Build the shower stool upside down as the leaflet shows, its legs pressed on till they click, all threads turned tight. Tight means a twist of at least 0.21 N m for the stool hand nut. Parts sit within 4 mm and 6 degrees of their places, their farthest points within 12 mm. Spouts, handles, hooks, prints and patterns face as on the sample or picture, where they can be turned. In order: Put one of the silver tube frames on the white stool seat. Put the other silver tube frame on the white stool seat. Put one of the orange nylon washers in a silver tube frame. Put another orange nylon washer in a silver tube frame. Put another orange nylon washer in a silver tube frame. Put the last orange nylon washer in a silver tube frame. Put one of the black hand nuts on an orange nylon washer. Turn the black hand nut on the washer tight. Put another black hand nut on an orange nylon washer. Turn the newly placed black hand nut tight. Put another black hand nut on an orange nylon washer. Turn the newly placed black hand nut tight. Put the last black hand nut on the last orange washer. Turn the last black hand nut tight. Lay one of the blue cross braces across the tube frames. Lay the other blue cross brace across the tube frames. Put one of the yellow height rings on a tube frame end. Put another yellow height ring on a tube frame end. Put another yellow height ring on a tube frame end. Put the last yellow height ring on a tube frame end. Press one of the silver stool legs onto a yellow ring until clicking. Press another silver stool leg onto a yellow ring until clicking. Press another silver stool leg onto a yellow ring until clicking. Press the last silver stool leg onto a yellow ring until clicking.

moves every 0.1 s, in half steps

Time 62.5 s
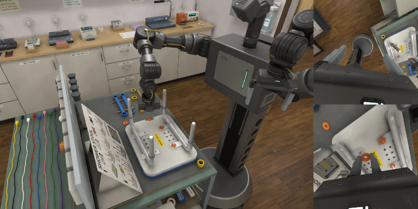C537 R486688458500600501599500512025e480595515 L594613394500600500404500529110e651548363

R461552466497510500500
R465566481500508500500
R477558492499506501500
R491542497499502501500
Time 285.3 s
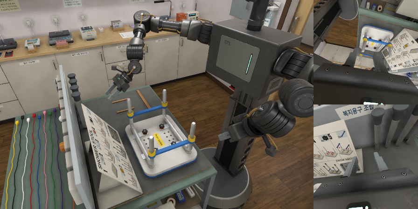C537 R427662478429561465456500590048e477586558 L559632376476582553409500459045e640569338

R409548568496502510500
R412550565496502510500e512560549
R410550561493504510500
R406548560493504510500
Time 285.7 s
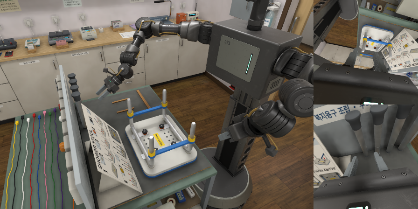C537 R409672492424555465458500591048e479597568 L559632376476582553409500459045e640569338

R403544552495504509500
R407538539496502507500
R423526513497500506500
R442512492
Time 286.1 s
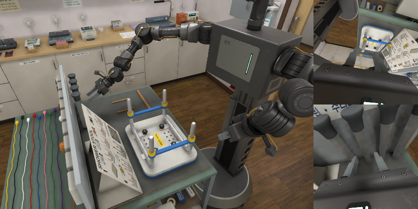C537 R392678499421551465459499591048e479605566 L559632376476582552409500459045e640569338

R467502483499500501500
hold
hold
hold
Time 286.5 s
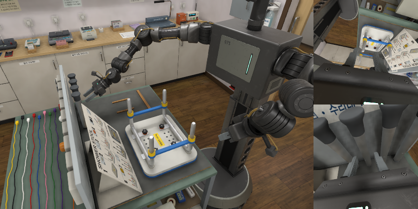C537 R389678497421550465459500591048e478606562 L559632376476582553409500459045e640569338

hold
hold
hold
R500500497
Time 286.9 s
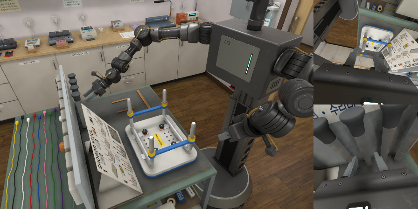C537 R389678497421550465459500591048e478606561 L559632376476582553409500459045e640569338

hold
hold
hold
R483500486
R465500476
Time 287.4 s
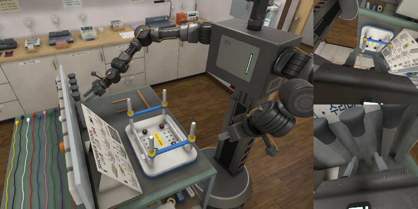C537 R388678496421550465459500591048e477607560 L559632376476582553409500459045e640569338

R457498473
R458500477
R460500482
R465500484
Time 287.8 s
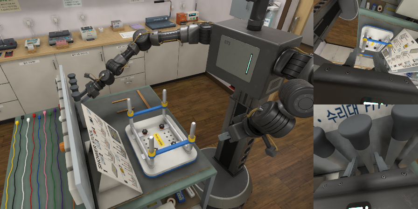C537 R379679491421550465459500591048e476610550 L559632376476582553409500459045e640569338

R477498492
hold
hold
R503500500500500500460
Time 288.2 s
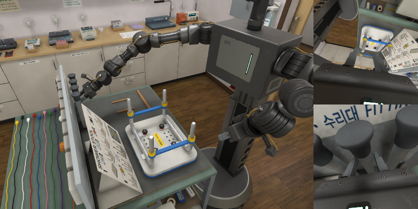C537 R376678490421550465459500591048e476611546 L559632376476582553409500459045e640569338

R500500500500500500460
R500500500500500500460
R500500500500500500467
hold
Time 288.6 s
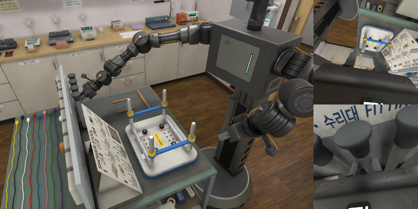C537 R376678490421550465459500591029e476611546 L559632376476582553409500459045e640569338

hold
hold
hold
R501500501
R500500503
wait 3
R500476500
